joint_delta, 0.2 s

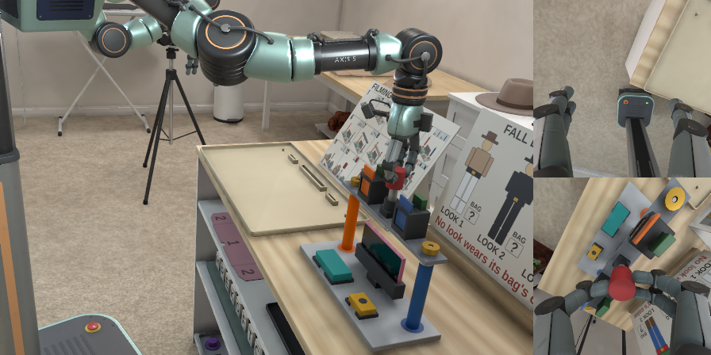R joints 31 57 52 46 -95 -53, 450 -699 246, 2 -3 -100, 93 37 1, 24, tips 0 -22 129, 12 19 131, -12 18 131. L joints 32 -8 83 -7 -115 91, 565 182 217, 0 0 -100, 0 -100 0, 126, tips 0 75 145, 12 -74 147, -12 -74 147. Torso joints 846. Base. Camera -321 -1269 643, 57 71 -41, 80 -60 8

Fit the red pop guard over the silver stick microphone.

R504496493495503496485t500507498i500492497m500494497 L501499498499500500500 B500500500
